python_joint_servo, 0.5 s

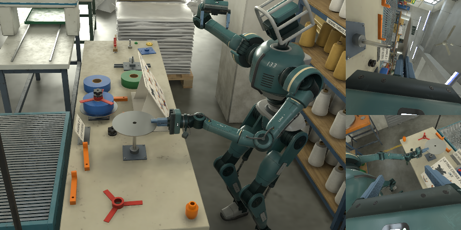R joints 119 64 -51 113 -51 91 11, 302 -181 531, 38 64 -67, 87 -49 4, 110. L joints 48 12 -60 77 -36 -34 -10, 682 -9 175, 95 -30 0, 0 1 100, 4. Torso joints 401. Base. Camera 1289 1304 1139, -40 -74 -54, -90 44 6
right.servo_j([2.078, 1.114, -0.887, 1.980, -0.897, 1.587, 0.196])
right.gripper.move(0.110)
left.servo_j([0.836, 0.216, -1.042, 1.350, -0.628, -0.595, -0.167])
left.gripper.move(0.004)
torso.move(0.401)
base.move(0.000, 0.000, 0.000)

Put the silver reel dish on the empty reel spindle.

right.servo_j([2.078, 1.116, -0.886, 1.981, -0.896, 1.587, 0.196])
left.servo_j([0.818, 0.195, -1.030, 1.318, -0.690, -0.566, -0.128])
left.gripper.move(0.000)
